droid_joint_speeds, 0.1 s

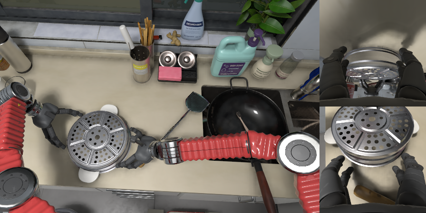R joints 109 -10 -116 86 75 -22 128, 467 306 837, 18 68 -71, 97 -26 0, 126, tips 16 -74 146, 18 75 146, -18 60 149, -18 -60 149. L joints 105 57 -121 39 -45 96 -37, 533 556 840, -13 -47 -87, 97 -26 0, 124, tips 18 71 148, 18 -69 148, -18 -71 148, -18 71 147. Torso joints 323. Camera 242 190 1661, 45 1 -89, 5 -100 2

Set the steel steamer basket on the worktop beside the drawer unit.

[0.40, 0.22, 0.08, 0.38, 0.25, -0.03, 0.01, 0.00, 0.011, -0.001, 0.001, 0.000, -0.015, -0.001, 0.000, 0.042, -0.010, 0.000, -0.042, -0.010, 0.45, 0.24, -0.03, 0.35, -0.18, 0.20, 0.21, 0.00, 0.000, 0.000, 0.000, 0.000, 0.000, 0.000, 0.000, 0.000, 0.000, 0.000, 0.000, 0.000, 0.000]
